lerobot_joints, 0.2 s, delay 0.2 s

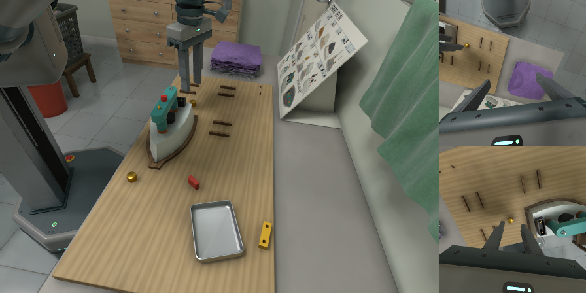R joints -49 135 54 119 112 -73 -69, 512 -250 102, 0 0 -100, -75 -66 0, 46. L joints 119 5 -99 62 -61 98 -124, 660 -14 263, 0 0 -100, 0 100 0, 128. Torso joints 539. Base. Camera 394 -882 448, 24 69 -68, 96 -28 6
{"right_j1.pos": -49.4, "right_j2.pos": 135.3, "right_j3.pos": 53.9, "right_j4.pos": 119.3, "right_j5.pos": 112.1, "right_j6.pos": -72.8, "right_j7.pos": -69.1, "right_grip.pos": 36, "left_j1.pos": 119.3, "left_j2.pos": 5.2, "left_j3.pos": -99.2, "left_j4.pos": 61.6, "left_j5.pos": -61.4, "left_j6.pos": 98.4, "left_j7.pos": -123.8, "left_grip.pos": 100, "t1.pos": 539.0, "forward.pos": 0.0, "left.pos": 0.0, "turn_left.pos": 0.0}

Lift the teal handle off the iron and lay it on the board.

{"right_j1.pos": -34.2, "right_j2.pos": 125.6, "right_j3.pos": 49.2, "right_j4.pos": 121.9, "right_j5.pos": 118.8, "right_j6.pos": -82.0, "right_j7.pos": -41.5, "right_grip.pos": 36, "left_j1.pos": 119.2, "left_j2.pos": 5.2, "left_j3.pos": -99.3, "left_j4.pos": 61.6, "left_j5.pos": -61.5, "left_j6.pos": 98.3, "left_j7.pos": -123.8, "left_grip.pos": 100, "t1.pos": 539.7, "forward.pos": -0.1, "left.pos": 0.0, "turn_left.pos": 0.0}
